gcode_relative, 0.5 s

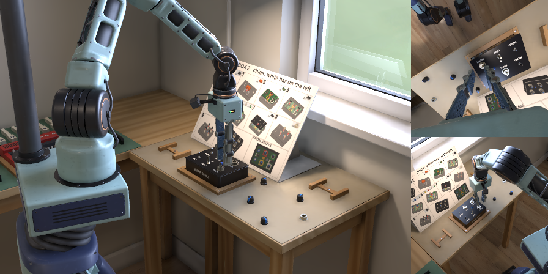R 445 181 901, 1 1 -100, -6 100 1, 29. Base. Camera -163 -1256 1650, 33 85 -41, 93 -36 0

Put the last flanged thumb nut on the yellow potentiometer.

G91 G1 X57.9 Y-108.6 Z13.1 A-0.7 B-0.3 C38.8 S28.4
